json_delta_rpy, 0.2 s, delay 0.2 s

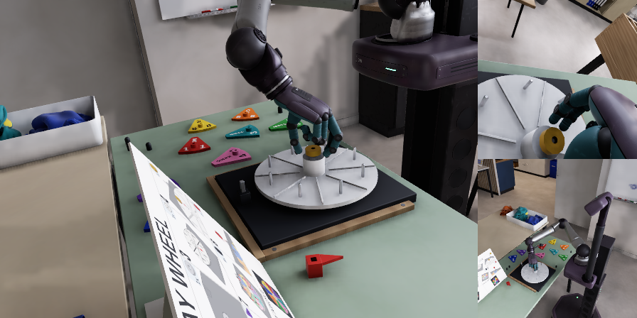R 416 180 97, 1 1 -100, -78 62 -1, 42, tips 15 19 125, 24 76 126, 6 76 125, -10 40 66, -22 39 60. Base. Camera 758 813 448, -25 -86 -45, -93 34 -12

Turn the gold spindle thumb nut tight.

{"arm": {"rotation": {"roll": 0.0, "pitch": -0.1, "yaw": 23.5}}}
